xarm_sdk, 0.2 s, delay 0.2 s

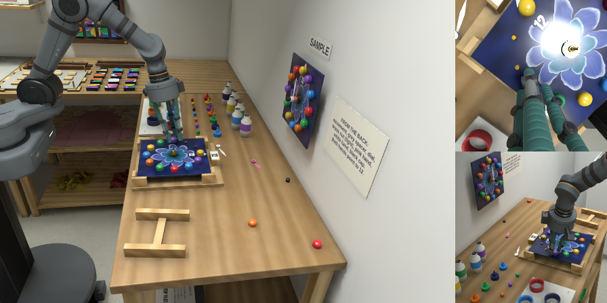R 563 76 56, 21 -15 -97, -12 -98 13, 27. Camera 551 -884 591, 18 83 -52, 98 -17 6
arm.set_servo_cartesian([563.0, 75.6, 56.5, 172.6, -12.9, -5.3])
arm.set_gripper_position(182)

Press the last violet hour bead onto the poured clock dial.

arm.set_servo_cartesian([562.7, 75.6, 51.7, 172.6, -12.9, -5.4])
arm.set_gripper_position(123)
